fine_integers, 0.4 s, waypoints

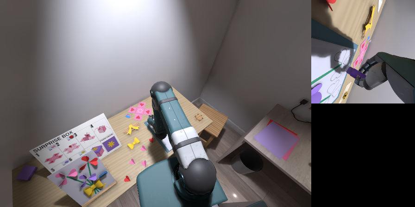R 566 -7 65, 68 -55 -49, 60 80 -7, 19, tips 17 30 124, 21 63 125, 4 64 125. Base. Camera 14 152 962, 61 -17 -78, -28 -96 0
56646,-675,6533,6355,20182,-4596,1864,1706,2980,12393,2108,6325,12525,427,6364,12532,0,0,0

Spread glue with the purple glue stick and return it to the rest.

56518,-7308,6248,7662,19859,-5340,403,1890,4677,11909,2058,5282,12200,470,5750,12262,1,-1,4
